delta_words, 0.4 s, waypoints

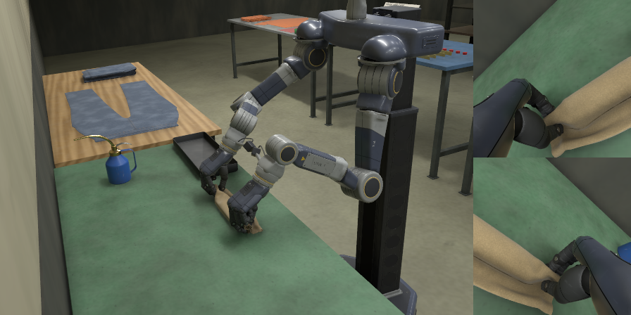R -107 659 1217, 0 100 0, -92 0 -38, 0, tips 15 34 125, 25 50 125, 6 49 124, -10 40 60, -21 40 55. L -24 660 1021, 0 100 0, 92 0 39, 2, tips 16 -33 124, 19 -51 125, 7 -49 125, -10 -40 61, -21 -40 54. Base. Camera 676, -3 41 91, 100 6 0

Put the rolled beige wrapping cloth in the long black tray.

R left 1 up 36 tipaway 0t503534485i493484493m499488493r500501497l500502497 L up 37 near 2 tipaway 0 close 2t503469486i501514494m497515491r500499497l500500498 B499500500
